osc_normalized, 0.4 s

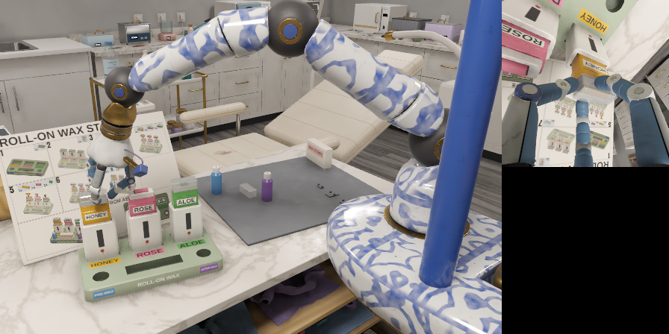R 523 481 183, 26 19 -95, 19 95 25, 26, tips 0 -18 144, 18 11 147, -22 8 146. Base. Camera -363 748 622, 74 -55 -39, -59 -80 1

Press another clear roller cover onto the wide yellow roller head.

[0.000, 0.001, -0.028, 0.000, 0.000, 0.000, 0.68, 0.000, -0.025, 0.008, 0.059, 0.023, 0.025, -0.056, 0.016, 0.020, 0.000, 0.000, 0.000]
